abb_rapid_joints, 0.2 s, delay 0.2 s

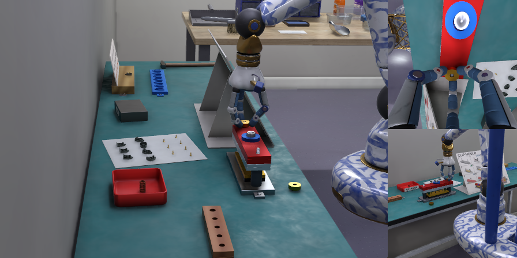R joints 37 13 32 107 -8 62 28, 460 -62 111, 1 0 -100, 87 -50 1, 22, tips 0 -20 146, 16 9 146, -16 11 146. Torso joints 400. Base. Camera 948 1367 623, -23 -91 -34, -97 23 2
MoveAbsJ [37.1,12.8,32.3,107.2,-7.6,61.7,28.0], vmax, fine, tool0;
g_MoveTo 22.4;
Set_thumb [0.0,-19.5,145.7];
Set_index [16.1,8.9,145.6];
Set_middle [-16.4,11.0,146.1];
Set_torso [399.6];
Set_base [0.0,0.0,0.0];

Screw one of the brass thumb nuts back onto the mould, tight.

MoveAbsJ [34.6,12.4,29.3,107.3,-6.9,61.5,44.9], vmax, fine, tool0;
g_MoveTo 7.3;
Set_thumb [0.0,-0.5,136.7];
Set_index [-5.9,-0.2,133.6];
Set_middle [2.6,-9.0,132.1];
Set_base [-0.1,0.0,0.0];
